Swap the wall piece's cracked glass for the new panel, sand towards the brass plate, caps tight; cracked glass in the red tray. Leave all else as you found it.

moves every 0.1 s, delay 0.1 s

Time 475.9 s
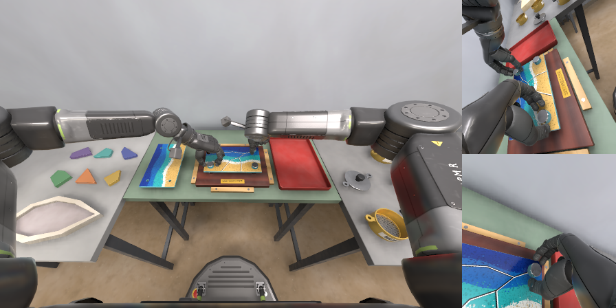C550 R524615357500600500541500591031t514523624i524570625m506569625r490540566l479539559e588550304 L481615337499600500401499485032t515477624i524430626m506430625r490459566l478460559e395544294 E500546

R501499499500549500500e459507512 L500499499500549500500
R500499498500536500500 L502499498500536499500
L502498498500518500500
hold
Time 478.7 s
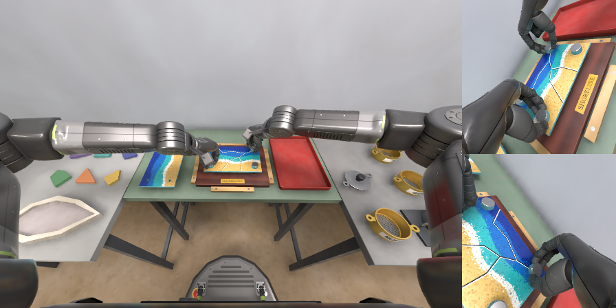C550 R524616357500600500456501590017t516530624i524562625m506562625r490541557l479541552e601549297 L481616336500600500448500415017t513470624i524439626m505438625r490458557l478459552e393548293 E500546

R501499500500463501500 L501499500500463500500
R500498500500464501500 L501498499500463500500
R500498500500465501500 L501498499500463500500
R499498500500461501500e493535505 L501498500500461501500e533504518
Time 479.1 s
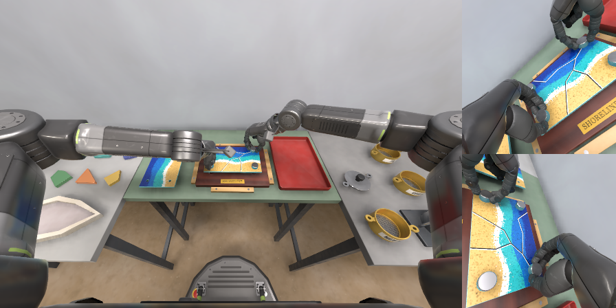C550 R524616357500600500419500559017t516530624i524562626m506562625r490542556l478542551e603551296 L481616337500600500494500400017t513470624i524439626m505439625r490457556l478458551e401551299 E500546

R500498500500457500500e484542508 L501499500500457501500
R500499499500453501500t499516495i498491497r500501499 L501499500500452501500e542505519
R500499499499448501500 L501499499500447500500e546493517
R499499499499444500500 L501499499499444500500e552477515
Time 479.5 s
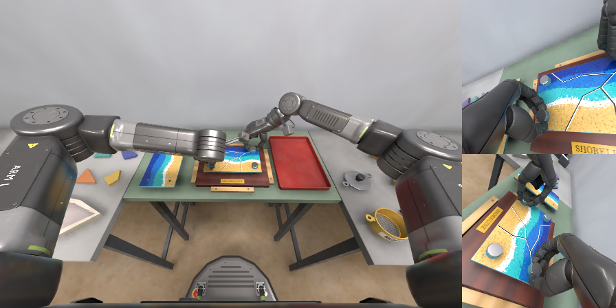C550 R524616357500600501400500504017t516530624i524563626m506562625r490542556l478542551e598563298 L481616337501600500551500414017t512470624i524439626m505439625r490457556l478458550e414553306 E500546

R499498499499443500500 L500498499499444501500e551465510
R499498498499448500500 L500498499499449501500e544479507
R500498498499468500500e460493511 L501498499500468501500t506482494m501506498
R500498498t498515496
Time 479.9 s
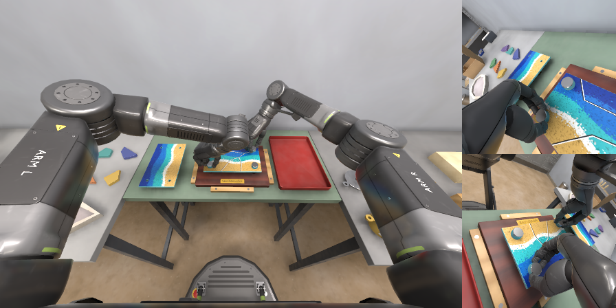C550 R523616357500600500421500438017t516531624i524563626m506562625r490543556l478542551e577564307 L480616336500600501594500467017t512470624i524439626m505438625r490457556l478458550e432543310 E500546

L501498499499497500500
L500498499499499500500
Rt499514496
Rt499510497i499493498m500495498
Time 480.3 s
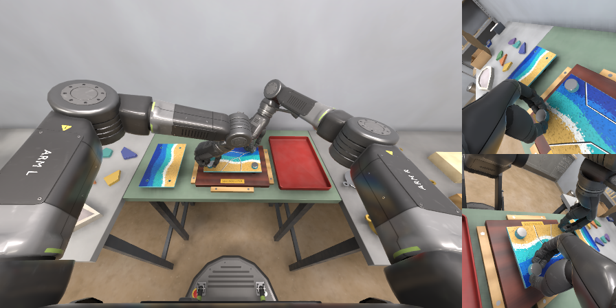C550 R524616357500600500424500435017t514531624i524563626m506562625r490543556l478542551e573563308 L480616336500600501596500472017t513470624i524439626m507437625r490457556l478458550e434544310 E500546

Lt507482495m499508497
R499498498
hold
hold
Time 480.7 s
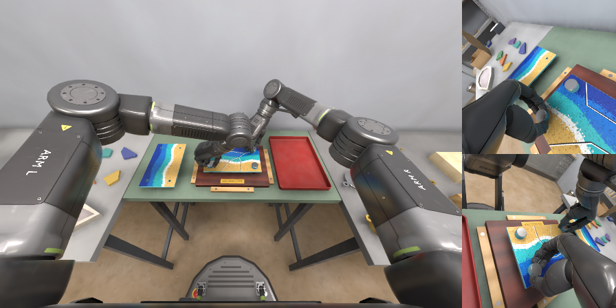C550 R524616357500600500424500435017t514530624i524562626m506562625r490543556l478542551e573563308 L480616336500600501596500472017t514470624i524439626m506438625r490457556l478458550e434544310 E500546

R499498498500501500500t500507498i499496499m500497499 L501498499499501500500t504488497i499507498m500505498
R499498498500504500500t500502500i500499500m500499500 L500498499499504500500t501497500i500502500m500501500
R499498498500510500500t500499500i500501500m500501500 L500498499500511500500t500501500i500499500m500499500
R500498499500519500500t500499500i500502500m500502500 L500498499500519500500t500501500i500499500m500499500
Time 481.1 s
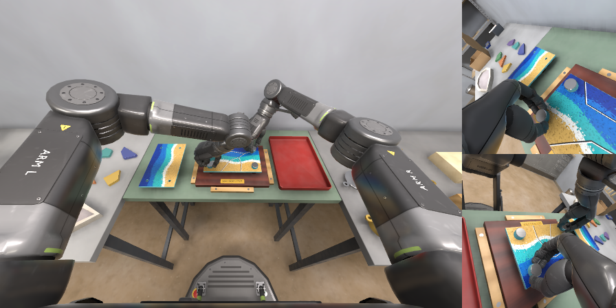C550 R523615356500600499422500437019t514528624i524563626m506563625r490543556l478542551e574563308 L480616336500600500595500469019t513471625i524439627m505437625r490457556l478458550e434544310 E500546

R500499499500534500500t500499500i500503500m500503500e540502486 L500499499499534500500t500502500i499498500m500498500e483489495
R500499499500547500500t500499500i500503500m500503500 L500499499499547500500t500502500i500498500m500498500
R500499498500554500500t501496500i500506500m500506500r500499502l500499501e552496477 L500499498500553500500t501506499i500492499m500494499r500501502l500501501
R500499498501554500500t501497500r500497503l501498505 L499499498500554500500t501505500m500495500r500501504l501502505
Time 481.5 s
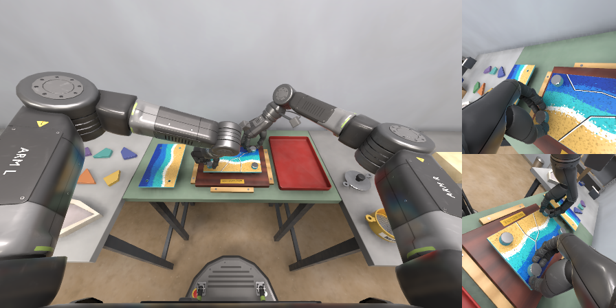C550 R523615357501600499402501482024t514527625i524566626m506566625r490543556l478542551e587563303 L481616337500600500568500427023t513474625i524436626m505435626r490457556l478458550e427540308 E500546

R499498498501548501500r500498506l500499503e533475483 L499499498500548500500t501502500m501496500l500502504e462491486
R499498499501542501500i500501500r500499504l501498506e519460490 L498499499500542500500i500498500r500501507l501502506
R500499500500538501500r500500503e509454494 L499499499500537500500r500501505
R500500499500536500500r500500502 L499499499500535500500t501499500r500501505l501500504
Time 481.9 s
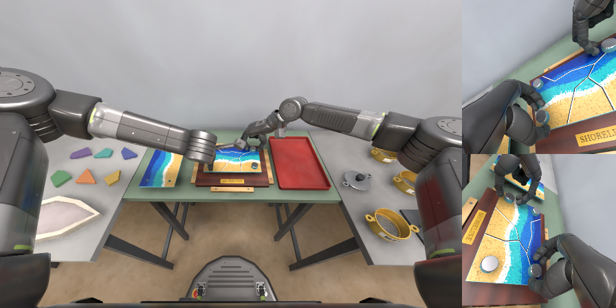C550 R523615357501600500410501543031t515524624i524570626m506570625r490540561l478540556e601555297 L481616337499600500512500401032t514477624i524430626m506430625r490459562l478461556e413536303 E500546

R500499498500534500500r500500502l500500502 L499499499500534499500i500501500l500500502
R499498498500534500500r500500502e495483501 L499498499500534499500e476497485
R500499499500535500500r500500502 L499499499500534500500l500500501
R500499499500538500500r500500502 L500499499500537500500
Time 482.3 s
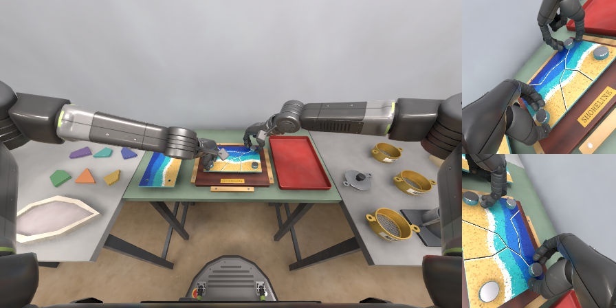C550 R524615356500600499439501579031t515524624i524570626m506570625r490540564l478539559e601542296 L481615336499600500466500406031t515476624i524430626m506430625r490460566l478461559e402536297 E500546

R500498500500540500500r500500502 L500500499499539500500e493482490
R499498500501537500500 L499499500500537499500
R499498500501532500500 L500498500500531499500
R500499499500528500500 L500499500500526499500e500497499
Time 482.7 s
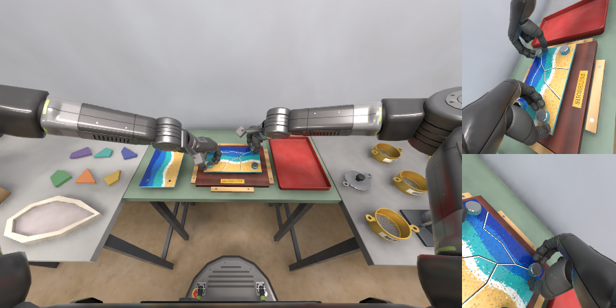C550 R523615357500600500484500599031t515524624i524570626m506570625r490540566l478539559e596542299 L480616336499600500425499434031t515476624i524430626m506430625r490460566l479461560e399530294 E500546

R500499499500525500500 L501498500501524500500e491518500
R500499499500525499500 L500499500501525500500e483539500
R500499499500530499500e474499511 L500499499500531500500e483553501
R499499499500535499500 L500499498499536500500e490558503
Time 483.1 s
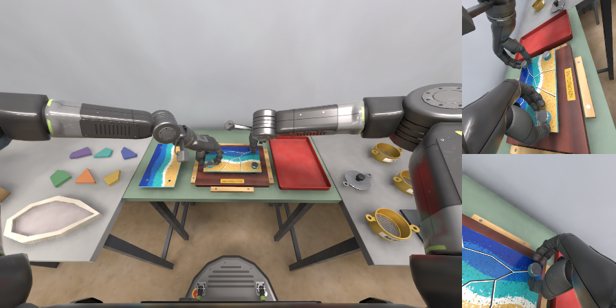C550 R523615356500600500520500598031t515524624i524570626m506570625r490540566l478539559e590542302 L481615337499600500407500463031t515476624i524430626m506430625r490460566l479461560e396535293 E500546

R499499500500539500500 L499499498500540500500
R500500499500546500500e461508513 L499500499500547500500
R501499499500547500500 L501498499500548499500
R501499498500532499500 L503498499500533499500
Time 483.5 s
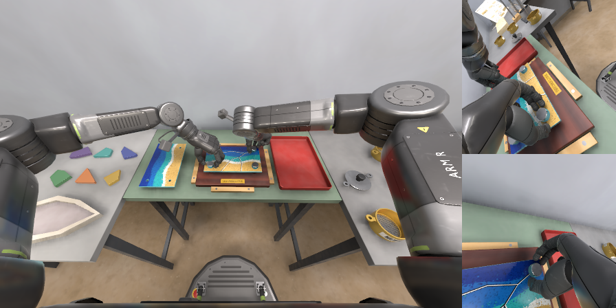C550 R524615357499600500569500572031t515524624i524570626m506570625r490540566l478539559e578543307 L480615337500600500402500519031t515476624i524430626m506430625r490460566l479461560e397553296 E500546

R501499499499514499500 L502499499500514500500
hold
R500498498500500500500
hold
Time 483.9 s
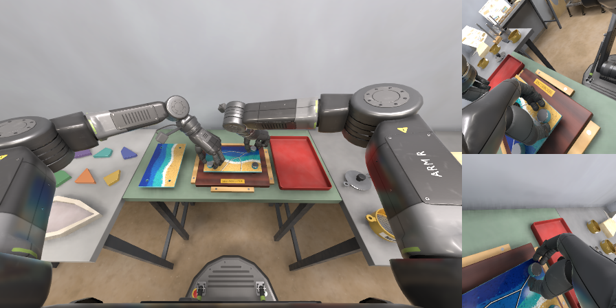C550 R523615356500600499583500556031t515524624i524570626m506570625r490540566l478539559e570545308 L481615336500600500408500539031t515476624i524430626m506430625r490460566l479461560e402556299 E500546

Rt500501500i500498500m501499500 Lt500499500i500501500m500501500
Rt500505500i500494500m501495500 Lt500495500i500506500m500505500
Ri500494500
R501499499t500505500i500494500m500495500 Lt500495500i500506500m500505500
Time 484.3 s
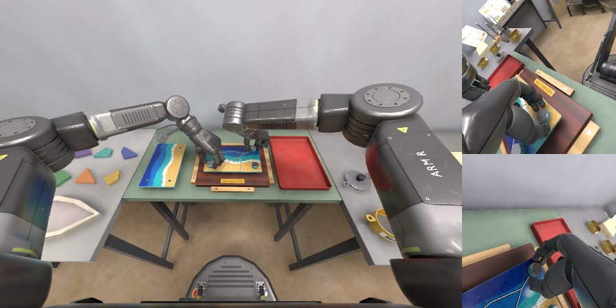C550 R523615356500600500583500556026t515526625i524567626m507567625r490540566l478539559e570545308 L481615336500600500408500538026t515474624i524433626m506433625r490460566l479461560e402556299 E500546

R501499499t500505500i500493500m500495500 L500499498t500495500i500506500m500505500
R501499499500499500500i500498500m500494500 L500499498501499500500t500501500i500501500m500505500
R501499499500497500500t500501499i499497499m500499499 L500499498500498500500t500501500m500505500
R500499499500492500500t501508497i498495498m499497498r500500499 L500499499500493500500t501494499i499505499m500502499
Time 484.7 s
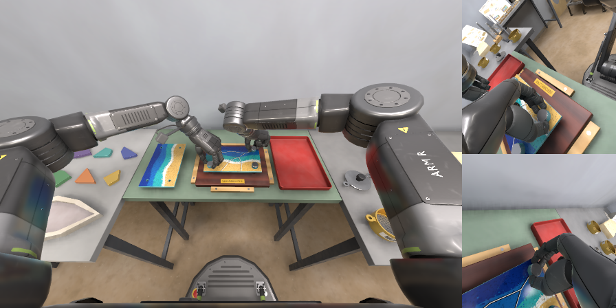C550 R524615356500600500582500557019t515529625i525563626m507563626r490540566l478539559e571545308 L481615336500600500407500538021t515472625i524437626m506437626r490460566l479461560e402556299 E500546

R500499499500485500500t502515495i498492497m499495497r500500497l501500497 L500499499500485500500t501487497i499508498m500503498r500500497l500500498
R500499499500474501500t501513497e521492494 L500499499501474500500t502485496i499509498m499505497l501500497
R501499499500462501500r500500497 L500499499500462500500t502487496r500500497e479482485
R501498499500457501500r500500497l501500498 L501498499500457500500t503487496i498509497m499507497r500500497l501499497
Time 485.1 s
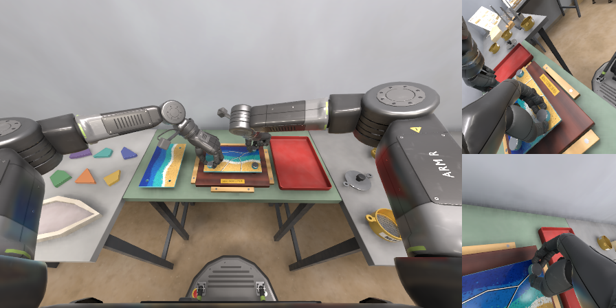C550 R524615356500600499564500576018t515530624i524562626m506563625r490540563l479539557e575544307 L481616336500600500401500513018t514470624i525438626m506438625r490460563l479461557e398555297 E500546

R501499498501460500500l501500498 L501498499500459500500t503486496i498510497r500500497e491470491
R500499499501465500500t500513496i499492498m500495498r500500497l500500498e527496489 L501498499500464500500t503485496m500508497l500500498
R500499499500467500500t500512496r500500497l500500498 L500499499500467500500t503482495i498511496r500500497l500500498e499477497
R500498499500467501500t500511497m500496499l500500498 L501499498500467500500l500500498
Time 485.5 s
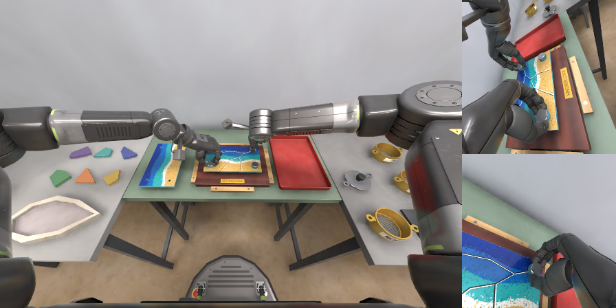C550 R523615356501600500517500599018t515530624i524563626m506563625r490540560l479539554e587542303 L480615336499600500408499461017t514470624i525439626m506439625r490460560l479460555e393543293 E500546

R500499499500467501500r500501498l500501498 L501499498500467500500i497511496r500499497l500499498e496516499
R500499499500466501500i499493498r500501498 L501498498500466500500l500499498e496531501
R500499499500466500500 L500498499501465499500
R500499499500466501500e511493493 L500498500501464499500t506482495i498510497m500508497r499499499
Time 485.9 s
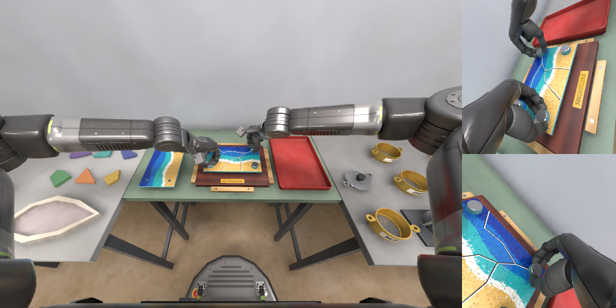C550 R523615356500600499471501596018t515530624i524562626m506563625r490541558l479540552e596542298 L481615336499600499434499425017t513470624i524439626m506438625r491459557l479459552e392546292 E500546

R501499499500466501500r499501499l500501499 L501498499501465500500
R501498499500466501500t501512497 L501498499500465500500r499499499l500499499
R500499499501466500500t501514496i499492498m500494498 L501499499500466500500
R499498499501466501500t500512497i499493498m500495498r500502499e506528500 L501499499500466500500
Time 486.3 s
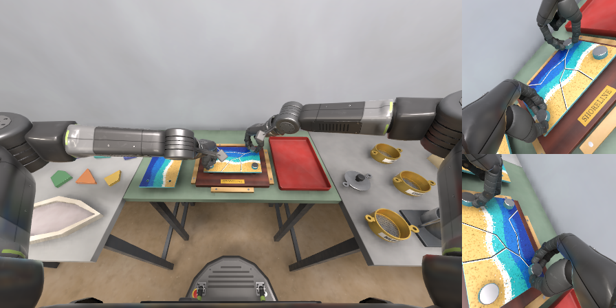C550 R524616357500600499432501573018t514530624i524562626m506563625r490541557l478541551e600541296 L481616336500600500475500403017t514470624i524439626m506439625r490458557l478459551e397551296 E500546

R499498499501466501500m500496498e505542501 L501499499500466501500
R499498499500462501500t501514496m500496498e498551504 L501499499500462501500e533504518
R500499499500457500500t502516495i498493498m500495498e486549508 L501499499499457501500
R500499499500452500500t502518494i498492497 L501499499499452500500e542504518
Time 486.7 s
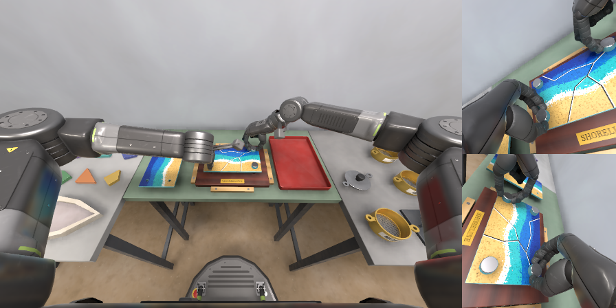C550 R523615357500600500406500533017t514529624i524561626m506562625r490543556l478541551e601554296 L480616336500600501523501403017t514470624i524439626m506439625r490458556l478458551e406553302 E500546

R500499499500447500500m500494498 L501499499499447500500e548490517
R499498499500444500500i498490497 L501499499500444501500e553474515
R499499498500443500500t500516495 L500499499500443501500e551467510
R499498498500451500500 L500498499500451501500
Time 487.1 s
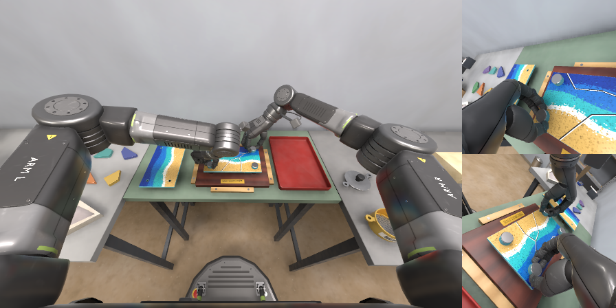C550 R524615357500600500407500464017t515531624i524563626m506562625r490543556l478541551e588563303 L480616336500600501581500441017t514470624i524439626m506438625r490458556l478458551e424549309 E500546

R498497498500472500500 L500498499499472500500e521495503
hold
hold
R499498498
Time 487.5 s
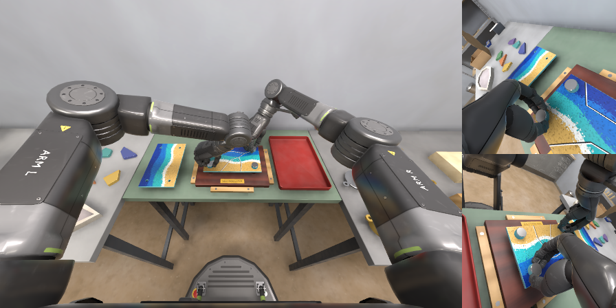C550 R523615357498600500424499435017t515530624i524562626m506562625r490543556l478541551e574563308 L480615336500600501596500472017t514470624i524440626m506438626r490458556l478458551e433544310 E500546

Rt500513496i499492497m500495498 Lt503485496i498508497m500507497r500499500
R499498498500501499500t500505499i500497499m500498499 L501499499499501500500t501494499i499503499m500503499
R499498498500503499500t500499500i500501500m500501500 L501498499499504500500t500501500i500499500m500499500r500501500
R500498498500510499500t500499500i500502500 L500498499500510500500t500501500i500499500m500499500r500501500
R500499498500518499500t500499500i499502500m500502500 L500499498500518500500t500502500i500499500m500499500
